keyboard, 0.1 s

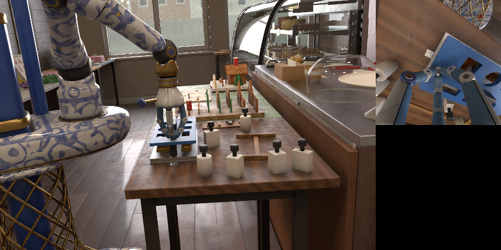R -71 319 1027, 0 100 0, 4 0 100, 8, tips 0 -13 147, 11 6 147, -10 5 147. Base. Camera 411, -2 27 96, 100 7 0

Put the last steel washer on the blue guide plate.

> x8
